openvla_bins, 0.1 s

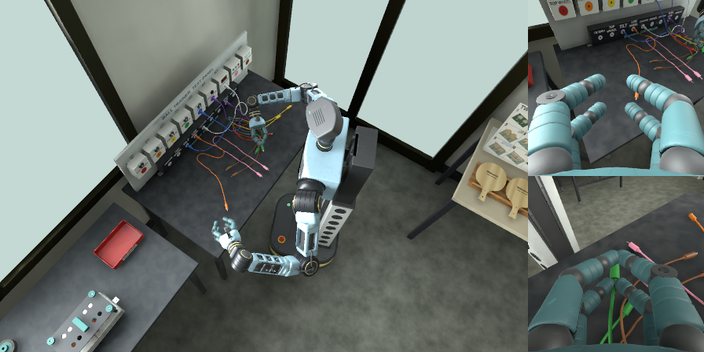R -14 -176 1924, 23 97 -5, -97 22 -13, 0, tips 19 -3 131, 19 7 132, -19 6 132, -19 -10 132. L -178 205 1547, -43 -53 73, 88 -40 23, 22, tips 19 19 131, 19 -19 131, -19 -19 131, -19 19 131. Base. Camera 1731, 3 -45 -89

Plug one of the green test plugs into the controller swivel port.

123 126 128 135 134 139 0 128 128 128 128 128 128 128 128 128 128 128 128 128 128 128 128 128 128 51 128 128 128 128 128 128 128 128 128 128 128 128 128 128 128
